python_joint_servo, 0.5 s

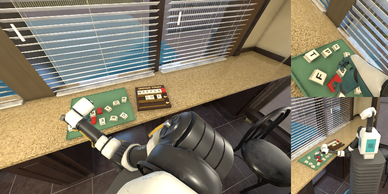R joints 26 -8 81 -19 -72 20, 578 -203 59, 0 0 -100, 95 -31 0, 43, tips 15 18 124, 24 76 125, 6 76 126, -10 40 66, -21 39 60. Torso joints 442. Base. Head -56 46. Camera 34 -64 677, 39 -58 -72, -83 -56 0
arm.servo_j([0.449, -0.134, 1.412, -0.338, -1.249, 0.341])
arm.gripper.move(0.043)
arm.move_thumb(0.015, 0.018, 0.124)
arm.move_index(0.024, 0.076, 0.125)
arm.move_middle(0.006, 0.076, 0.126)
arm.move_ring(-0.010, 0.040, 0.066)
arm.move_little(-0.021, 0.039, 0.060)
torso.move(0.442)
base.move(0.000, 0.000, 0.000)
head.move(-0.978, 0.800)

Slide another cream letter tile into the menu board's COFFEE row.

arm.servo_j([0.456, -0.131, 1.398, -0.335, -1.244, 0.344])
arm.move_thumb(0.014, 0.018, 0.124)
arm.move_index(0.024, 0.075, 0.125)
arm.move_little(-0.021, 0.039, 0.059)
base.move(-0.031, 0.017, 0.083)
head.move(-0.975, 0.800)
